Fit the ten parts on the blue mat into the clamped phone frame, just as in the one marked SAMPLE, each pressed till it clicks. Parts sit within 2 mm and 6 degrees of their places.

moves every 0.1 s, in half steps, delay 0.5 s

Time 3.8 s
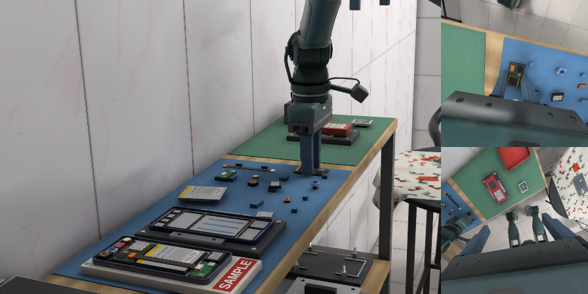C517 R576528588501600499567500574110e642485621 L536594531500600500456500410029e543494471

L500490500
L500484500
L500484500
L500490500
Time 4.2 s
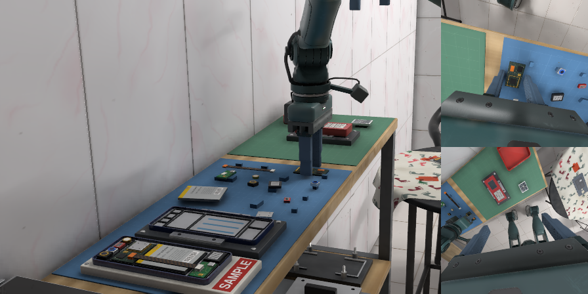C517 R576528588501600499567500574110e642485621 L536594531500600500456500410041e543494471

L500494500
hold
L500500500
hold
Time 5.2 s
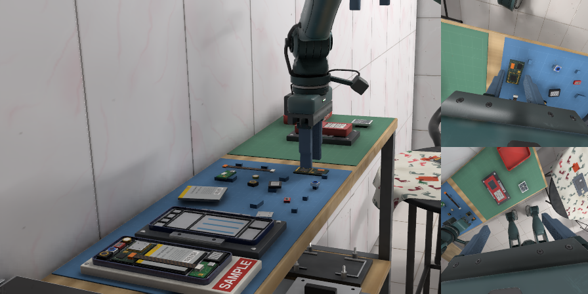C517 R576528588501600499567500574110e642485621 L536591531500600501456500410041e544493469

L500516500498500500500
L500510500
hold
hold
L500500500500500500488
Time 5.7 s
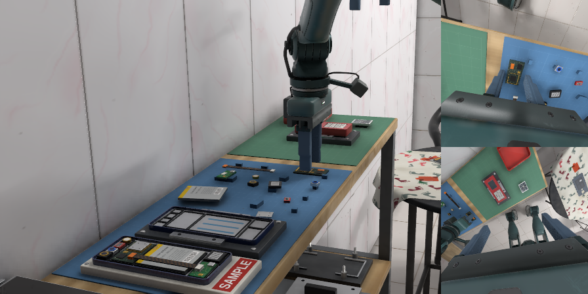C517 R576528588501600499567500574110e642485621 L536592531500600500456500410041e544494470

hold
hold
hold
hold
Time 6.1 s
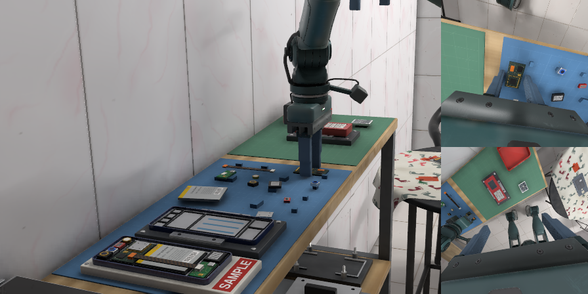C517 R576528588501600499567500574110e642485621 L536595531500600499456499410041e543494472

L500500500500500500497
hold
hold
L500494500
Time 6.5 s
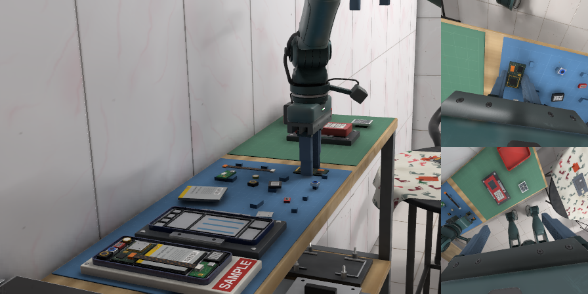C517 R576528588501600499567500574110e642485621 L536595531500600499456499410031e543494472

L500486500
L496472497500504500500
L489464490500508500500
L471470467500524500500
L448482445500540500500
L431492426500554500500
L423498414500564500500
L418500409498568502500
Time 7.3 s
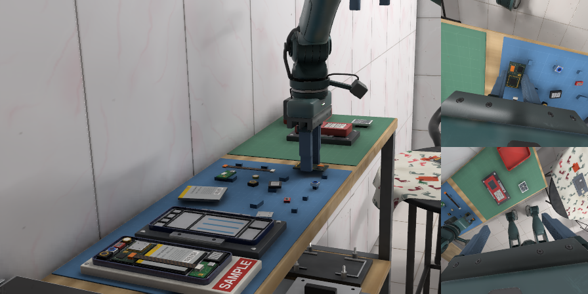C517 R576529588501600499567500574110e642485621 L536591530500600500455500411031e544493470

L416502407498570502500
L418502407498570502500e517546458
L416502409498568502500e510538473
L416500407498568502500e505534483
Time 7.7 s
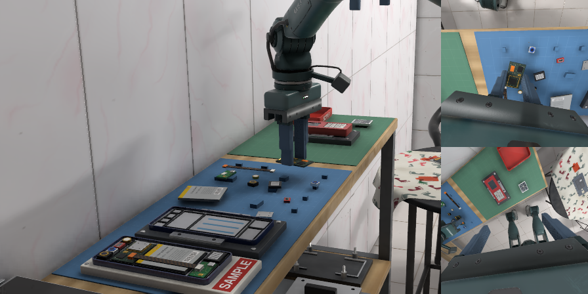C517 R576529588501600499567500574110e642485621 L524587517500600500428501431031e549503451

L418500407498568502500
L420502410498566502500
L426506417496560501500
L443506438496544501500
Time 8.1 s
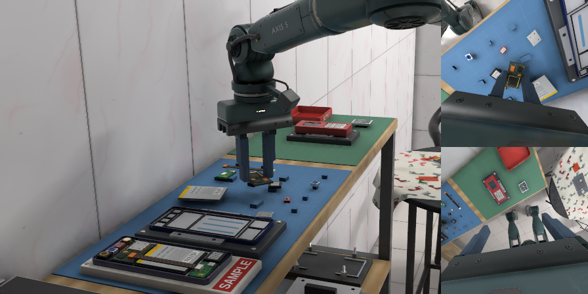C517 R576529588501600499567500574110e642486621 L506587497500600501403500477031e552514440

L463506464498528502500
L482504485500514502500
L493502495
hold
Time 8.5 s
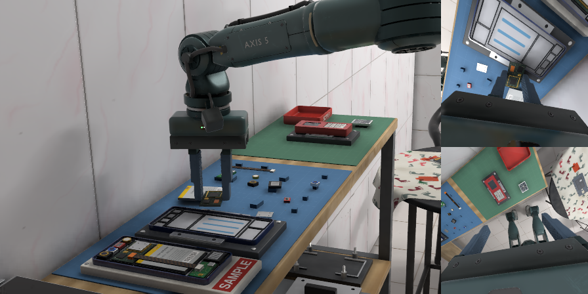C517 R576528588501600499567500574110e642485621 L490587480501600501402500520031e552518439

hold
hold
hold
hold
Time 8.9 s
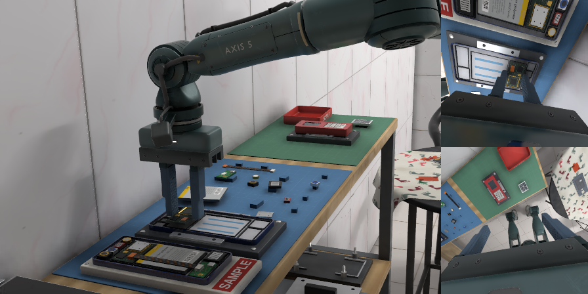C517 R576529588501600499567500574110e642485621 L482589471500600500410500543031e550517443

L500500502
L501502504
L501504504
L502506502500498500500
L502506502
hold
L500502500
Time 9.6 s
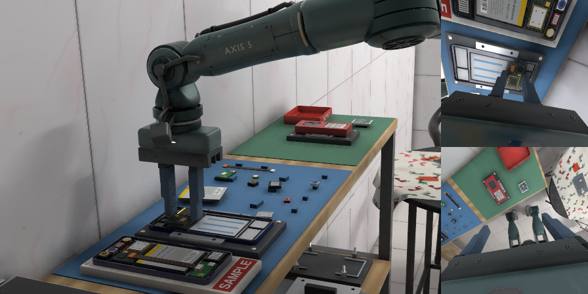C517 R576528588501600499567500574110e642485621 L482589471500600500410500543031e550517443

hold
hold
L500500500500500500507
hold
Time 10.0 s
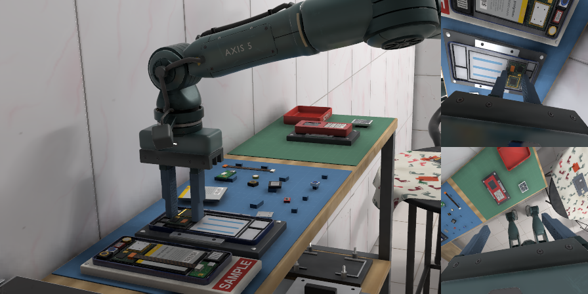C517 R576528588501600499567500574110e642485621 L482590471500600500409500542031e549517443

hold
hold
hold
L500494500
L500488502500500500474
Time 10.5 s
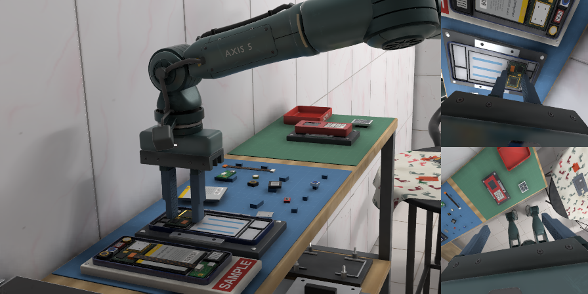C517 R576528588501600499567500574110e642485621 L482590471500600500409500542038e549517443

hold
L500496500
hold
hold
hold
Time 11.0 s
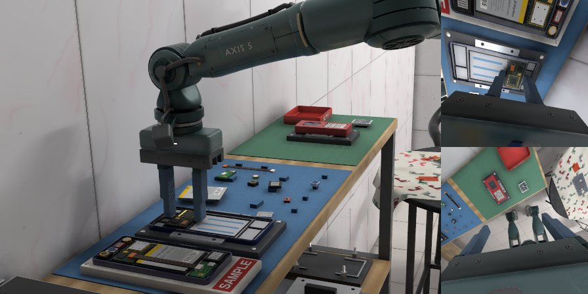C517 R576528588501600499567500574110e642485621 L482589472500600500409500542035e550516443

L500502500
L500506500
L500510500
L500518500
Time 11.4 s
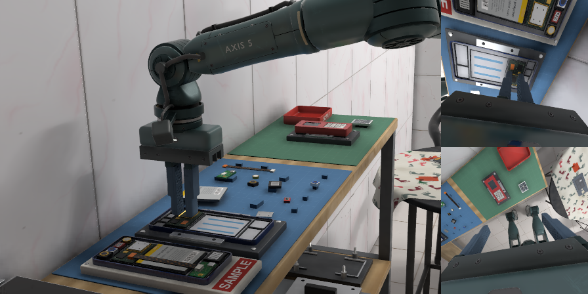C517 R576528588501600499567500574110e642485621 L482588472500600500409500542012e550516443

L500526500
L500532500
L500536498
L500538498
hold
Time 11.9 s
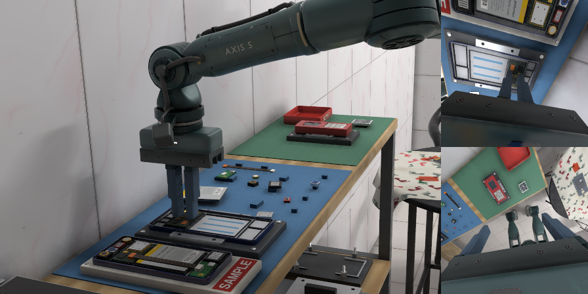C517 R576528588501600499567500574110e641485621 L482589472500600500409500542012e549516443

hold
L500526500
L500514500
L500498500
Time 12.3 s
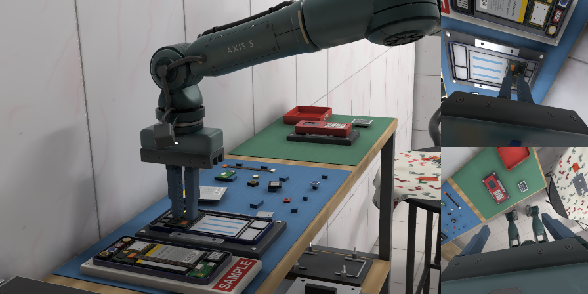C517 R577528588500600499567500574110e641485621 L482590472499600499409499542012e549516444

L499482504
L504480515
L509488530500502500517
L515498557500504500500
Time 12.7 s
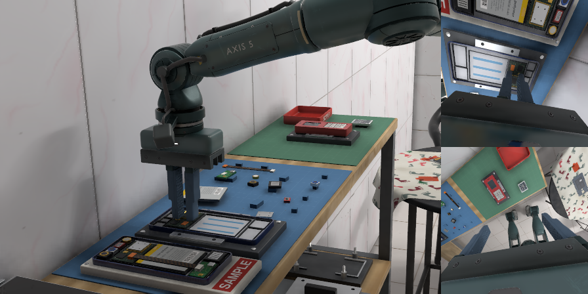C517 R576528588500600499567500574110e642486621 L482590471500600499409500542012e549516444

L523500583500506500500
L528500598502506500500
L530500602502506500500
L528500604
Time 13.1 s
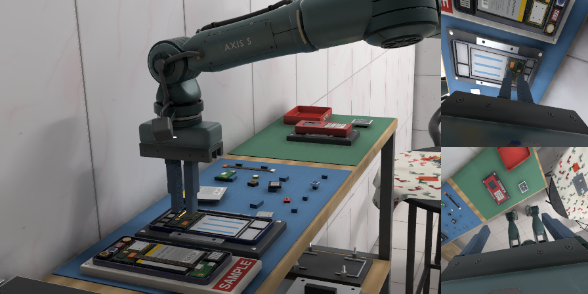C517 R576528588501600499567500574110e642485621 L483587474500600500409500542012e549515444

L528500604500506500500
L529504604500506500500
L528508600502506498500
L525510585
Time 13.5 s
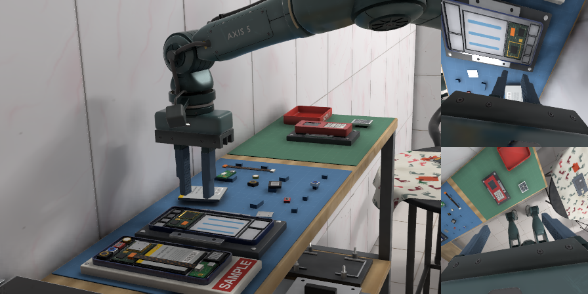C517 R576528588501600499567500574110e642485621 L487587489500600500411500546029e547511449

L518510564502504500500
L511508534
L504506513
hold
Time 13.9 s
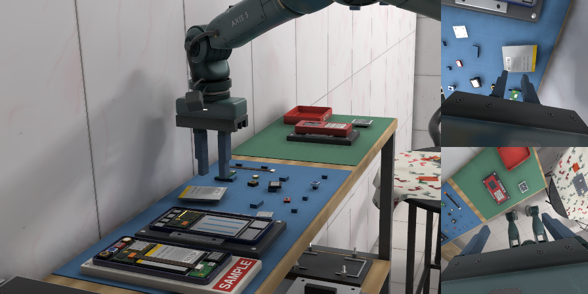C517 R576528588501600499567500574110e642485621 L494587515500600499413500550029e541503466

hold
hold
hold
hold
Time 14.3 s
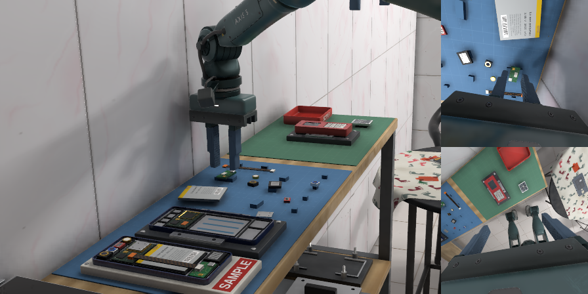C517 R576528588501600499567500574110e642485621 L498589527500600500414500552029e539503473

L500502500
L502506500500502500500
L502512502
L502514502
L500512500
L500508500
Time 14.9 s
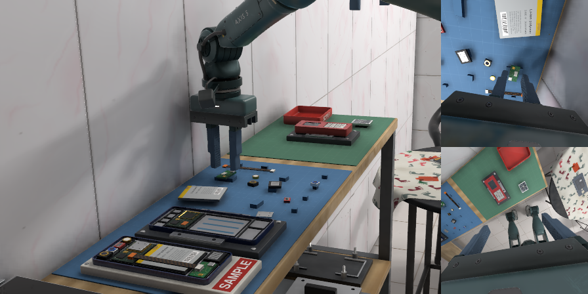C517 R576528588501600499567500574110e642485621 L498590527500600500414500552029e539503473

hold
hold
L500500500500500500487
hold
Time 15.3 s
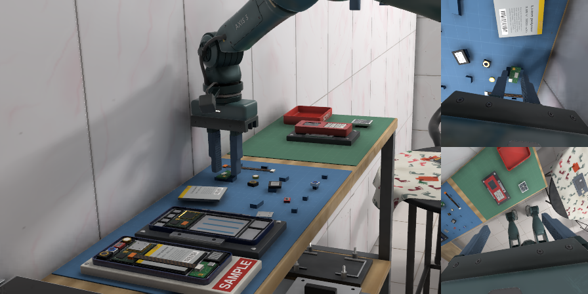C517 R576528588501600499567500574110e642485621 L498592527500600500415500552029e538504474

hold
hold
hold
hold
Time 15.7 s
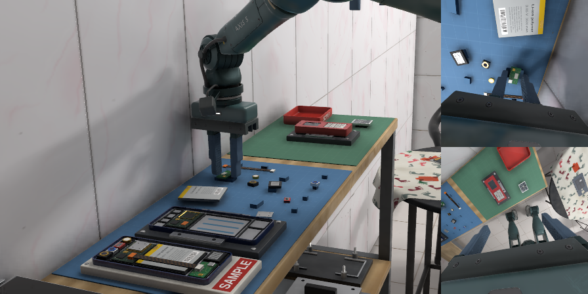C517 R576528588501600499567500574110e642485621 L498593527500600500415500552029e538504474

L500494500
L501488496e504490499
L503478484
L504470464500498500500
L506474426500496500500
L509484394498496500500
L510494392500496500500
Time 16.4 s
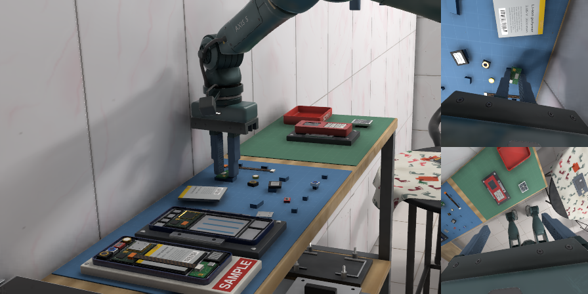C517 R576528588501600499567500574110e642485621 L498592527500600500415500552019e538504474

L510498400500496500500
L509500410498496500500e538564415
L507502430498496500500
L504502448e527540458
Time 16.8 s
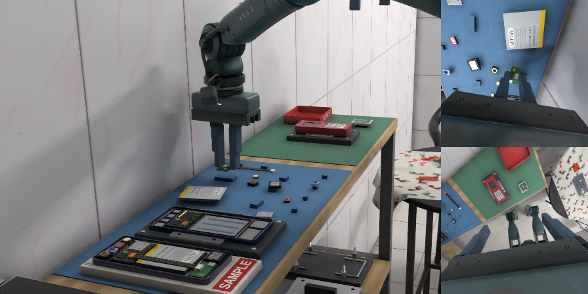C517 R576529588501600499567500574110e642486621 L499587515500600500414500551020e544503458

L505502456e519496481
L505500454498498500500e520462489
L504500450e521446495
L506500440498498500500e525440498
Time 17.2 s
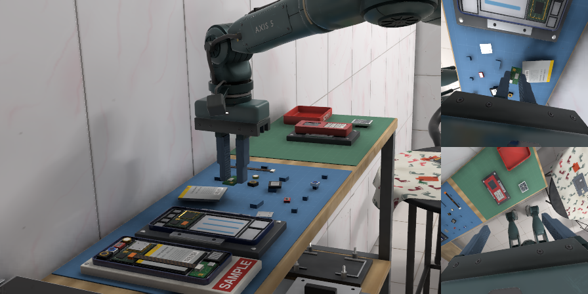C517 R576528588501600499567500574110e642485621 L501586494500600501412499548019e553516439

L509502408498496498500e536440492
L510504388500494500500
L509508396500494500500
L507510420
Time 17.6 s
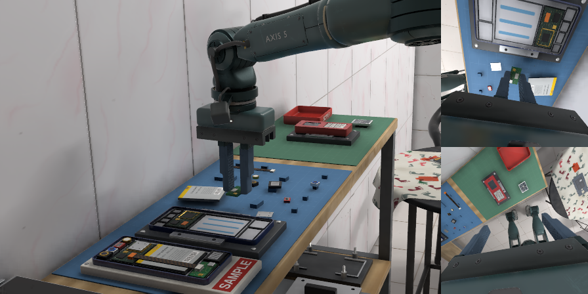C517 R576528588501600499567500574110e642485621 L502586484500600500412499547019e557511436

L505508458
L502504486
L501502496
hold
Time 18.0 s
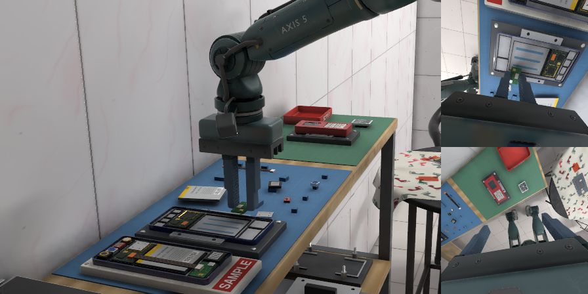C517 R576528588501600499567500574110e642485621 L504587464499600500410499544019e566500433

hold
hold
hold
L500502500500498500500
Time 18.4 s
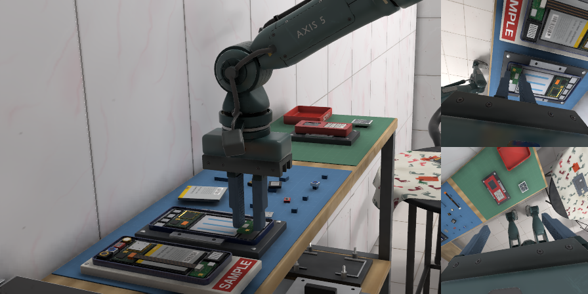C517 R576528588501600499567500574110e642485621 L505588456500600500410500543019e567500433

L502504498
L502504498
L500504500
hold
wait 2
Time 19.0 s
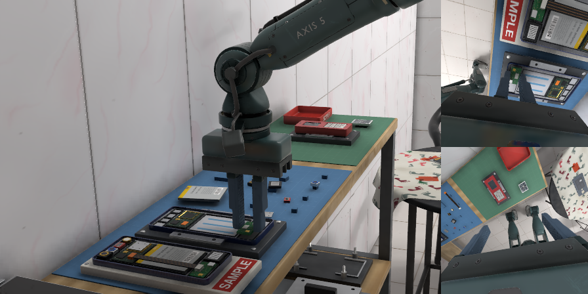C517 R576528588501600499567500574110e642485621 L505589456500600500409500543019e567500433

L500500500500498500507
hold
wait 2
L500496500
L500492500
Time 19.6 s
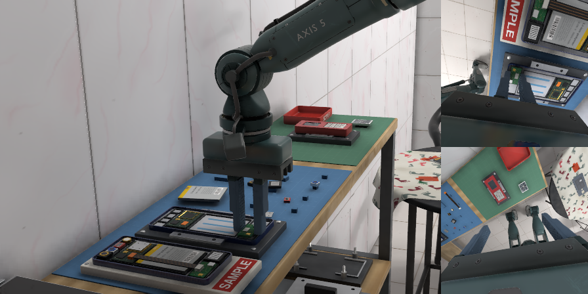C517 R576528588501600499567500574110e642485621 L505590456500600500409500542019e567500433

L498490500
L498494498
L499496496
hold
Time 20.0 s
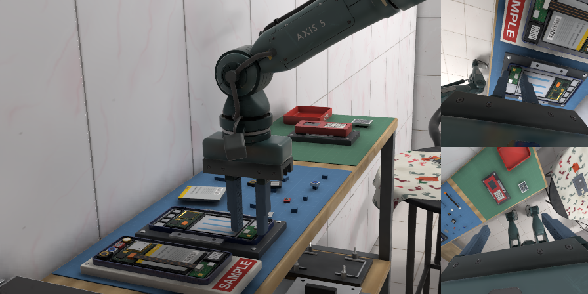C517 R576528588501600499567500574110e642485621 L505590456500600500409500542026e567500433

hold
L500502500500500500474
hold
L500500500
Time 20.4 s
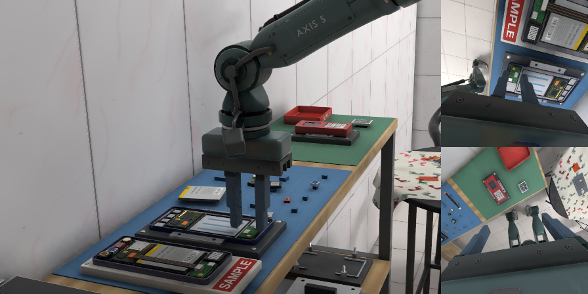C517 R576528588501600499567500574110e642485621 L505588456500600500409500542026e567499433

hold
hold
hold
hold
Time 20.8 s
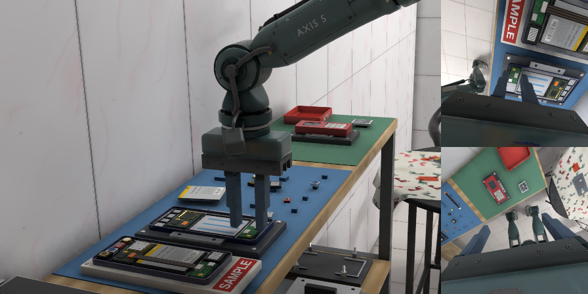C517 R576528588501600499567500574110e642485621 L505588456500600500409500542017e567499432

L500504500
L500510500
L500522500
L500528500
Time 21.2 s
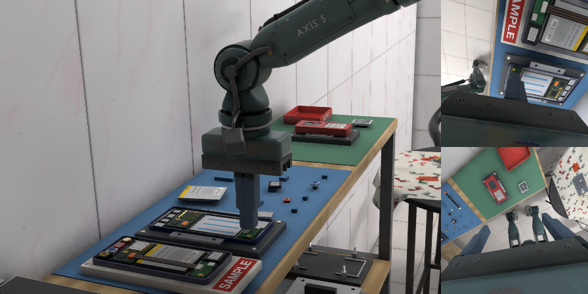C517 R576528588501600499567500574110e642485621 L505588456500600500409500542000e567499432

L502528500
L502532500
L502532500
hold
hold
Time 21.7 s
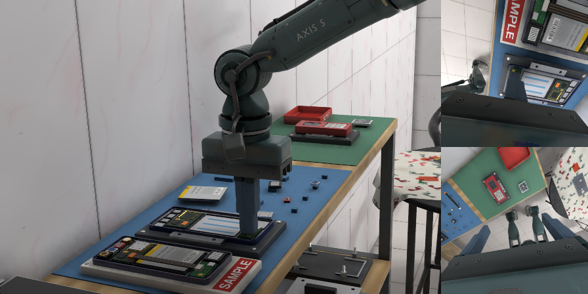C517 R576528588501600499567500574110e642485621 L505590456500600500409500542000e567500432

L502522500
L502512500
L502496500
L502480502
L505478517500498500500
L510488538500494502531e496486510
